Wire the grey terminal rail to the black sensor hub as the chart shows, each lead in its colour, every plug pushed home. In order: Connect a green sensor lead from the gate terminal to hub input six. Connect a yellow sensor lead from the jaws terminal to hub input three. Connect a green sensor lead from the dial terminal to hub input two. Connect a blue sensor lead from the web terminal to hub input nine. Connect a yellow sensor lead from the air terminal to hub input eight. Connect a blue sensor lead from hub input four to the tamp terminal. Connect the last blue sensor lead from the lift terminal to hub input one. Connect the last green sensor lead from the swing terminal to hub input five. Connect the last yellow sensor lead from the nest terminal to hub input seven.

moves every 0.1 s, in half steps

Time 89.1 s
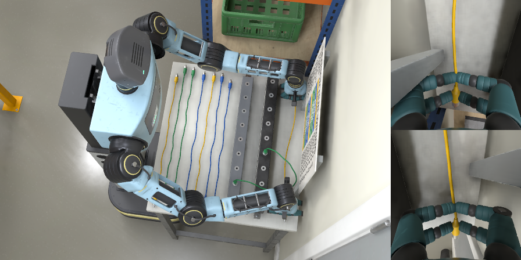C570 R561954334514599498598486486000t519495606i519505607m481511607r481489606e476896325 L578954446514599498402515515000t519505606i519496607m481489608r481511606e495902464

hold
hold
hold
R497494500498502494500 L497494500496500495500
R500486500499502488500 L498490501495500489500
R502478499497504480500 L498482501490500480500
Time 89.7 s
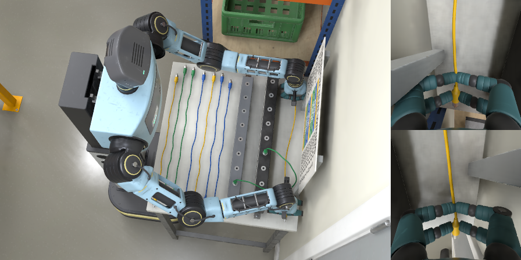C570 R561953334517598497597483486000t519495606i519505607m481511607r481489606e475897324 L578954446517598496403517515000t519505606i519496607m481489608r481511606e494903465

R502474499497504472500 L498478501488500474500
R502470499496504464500 L500474500487500465500
R502470496495504459500e451520464 L500472500486500461500
R502472496493506456500 L500472500489500458500
R500476497493506456500i500482482 L500476500491498457500
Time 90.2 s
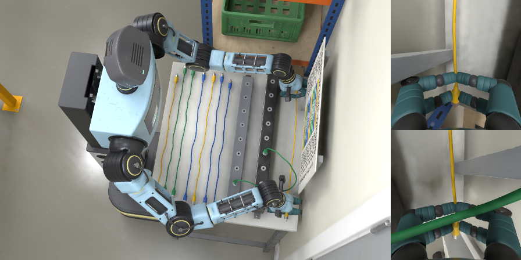C570 R563947333543590492588456484000t519495606i519505607m481511608r481489606e465902317 L579948445542590487411543512000t519505606i519496607m481489608r481511606e482912469

R500480497491506454500r500519484 L502478499495498456500
R500482497490504455500 L502480499495496456500
R499478498490504455500 L500476497497496455500t500488490
R496472498490504455500 L498470497498494457500
R492460496492502459500 L493458498498496460500
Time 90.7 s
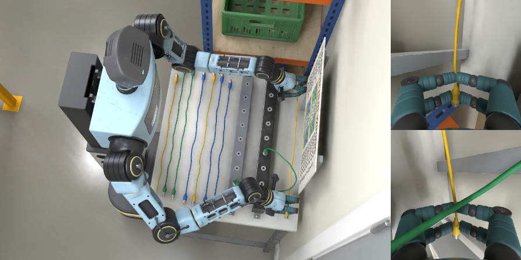C570 R564941332571569484567428485000t519495606i519505607m481511608r481489606e453906314 L580942445570570486430571508000t519505606i519496607m481489608r481511606e469918472

R486450495493500463500 L491446494497498465500
R484440495496498471500 L488438494496500471500
R481432494496496478500 L484430492496502478500
R480422493498494484500 L481422491495504484500
R477416492500492490500e482472459 L479416491495506489500
